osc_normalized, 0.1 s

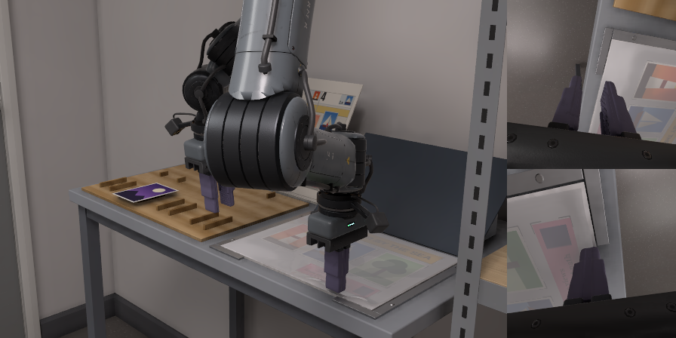R 199 -150 21, 0 0 -100, -99 -15 -1, 0. L 116 72 114, 11 2 -99, 98 15 11, 26. Base. Camera -454 -856 478, 55 79 -27, 82 -57 0

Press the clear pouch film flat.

[-0.025, -0.003, 0.078, 0.005, -0.018, 0.000, 0.45, 0.000, 0.000, 0.000, 0.000, 0.000, 0.000, 0.46, 0.000, 0.000, 0.000]
